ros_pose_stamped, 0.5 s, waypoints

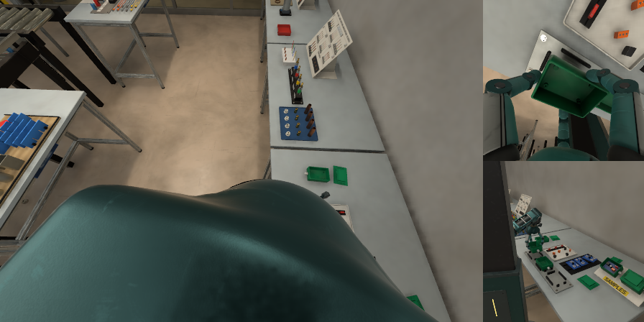R 302 -159 95, 0 0 -100, -92 -39 0, 82, tips 0 -49 152, 43 25 152, -43 25 152. Base. Camera 86 26 859, 39 19 -90, 43 -90 0
pose: {position: {x: 0.3019, y: -0.1591, z: 0.0954}, orientation: {x: 0.833, y: -0.554, z: 0.001, w: 0.002}}
gripper: {position: 0.0821}
thumb: {thumb_x: 0.0000, thumb_y: -0.0485, thumb_z: 0.1522}
index: {index_x: 0.0429, index_y: 0.0248, index_z: 0.1523}
middle: {middle_x: -0.0433, middle_y: 0.0250, middle_z: 0.1522}
base: {forward: 0.0000, left: 0.0000, turn_left: 0.000}

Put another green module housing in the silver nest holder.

pose: {position: {x: 0.3039, y: -0.1597, z: 0.0667}, orientation: {x: 0.833, y: -0.554, z: 0.001, w: 0.002}}
gripper: {position: 0.0677}
thumb: {thumb_x: 0.0000, thumb_y: -0.0367, thumb_z: 0.1505}
index: {index_x: 0.0239, index_y: 0.0178, index_z: 0.1493}
middle: {middle_x: -0.0243, middle_y: 0.0170, middle_z: 0.1493}
base: {forward: -0.0001, left: 0.0000, turn_left: 0.000}
